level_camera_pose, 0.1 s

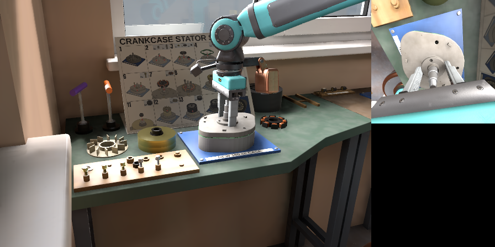R 110 320 864, 0 100 0, -30 0 96, 57. Base. Camera 396, 0 36 93, 100 1 0
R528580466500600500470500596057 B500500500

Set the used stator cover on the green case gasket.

R528580466500600500470500595070
